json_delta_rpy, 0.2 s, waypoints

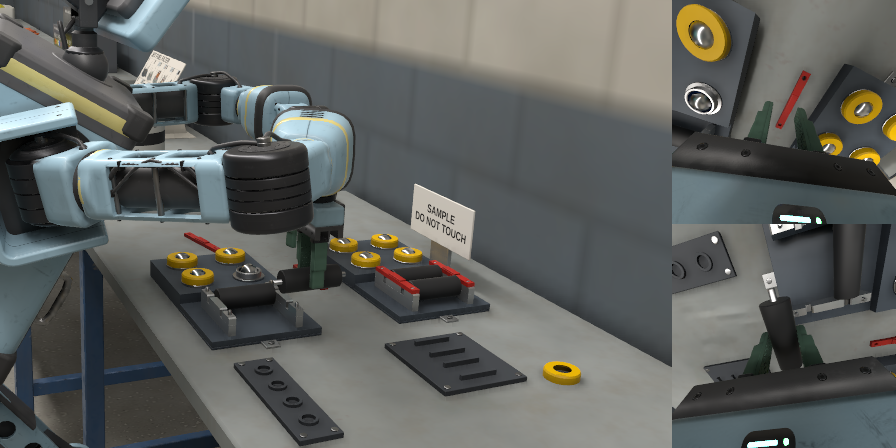R 440 -217 102, 0 -1 -100, -15 99 -1, 35. L 502 48 74, -2 -1 -100, 95 32 -2, 32. Base. Camera 53 -1456 564, 31 91 -28, 95 -31 6

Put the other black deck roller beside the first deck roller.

{"right": {"position": {"x": -48.2, "y": 24.3, "z": -7.0}, "rotation": {"roll": 0.2, "pitch": 0.4, "yaw": 0.0}, "grip": 0.00}, "left": {"position": {"x": 15.4, "y": -3.2, "z": -11.0}, "rotation": {"roll": 0.2, "pitch": -0.7, "yaw": -9.5}}, "base": {"forward": -0.1, "left": -0.1, "turn_left": 0.0}}
